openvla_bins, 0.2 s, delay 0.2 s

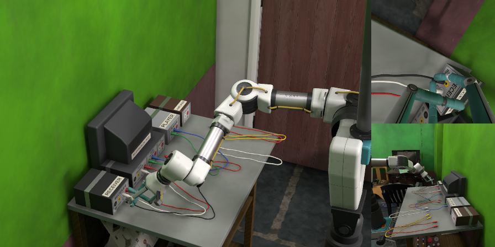R -182 289 2073, -53 53 66, -74 -67 -6, 34, tips 0 53 154, 8 4 200, -8 4 200. Base. Camera 1454, -1 -83 -56

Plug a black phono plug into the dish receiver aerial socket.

128 128 128 128 128 128 45 128 128 128 128 128 128 128 128 128 128 128 128
